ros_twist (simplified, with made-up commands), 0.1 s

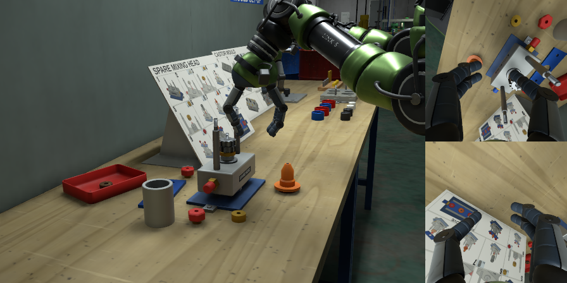R 615 -184 174, 0 0 -100, -86 52 0, 51, tips 0 -35 146, 12 33 147, -12 33 147. L 413 167 157, -1 -1 -100, 72 69 -1, 49, tips 0 33 145, 12 -33 147, -12 -32 147. Base. Camera -89 862 365, 64 -72 -26, -75 -66 -3

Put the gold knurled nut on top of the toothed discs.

right_twist: {linear: {x: 0.000, y: 0.000, z: 0.000}, angular: {x: 0.00, y: 0.00, z: 0.00}}
right_gripper: {position: 0.051}
right_thumb: {thumb_x: 0.000, thumb_y: 0.000, thumb_z: 0.000}
right_index: {index_x: 0.000, index_y: 0.000, index_z: 0.000}
right_middle: {middle_x: 0.000, middle_y: 0.000, middle_z: 0.000}
left_twist: {linear: {x: -0.042, y: 0.175, z: -0.122}, angular: {x: 0.00, y: 0.00, z: 0.00}}
left_gripper: {position: 0.049}
left_thumb: {thumb_x: 0.000, thumb_y: 0.000, thumb_z: 0.000}
left_index: {index_x: 0.000, index_y: 0.000, index_z: 0.000}
left_middle: {middle_x: 0.000, middle_y: 0.000, middle_z: 0.000}
cmd_vel: {linear: {x: 0.000, y: 0.000}, angular: {z: 0.00}}
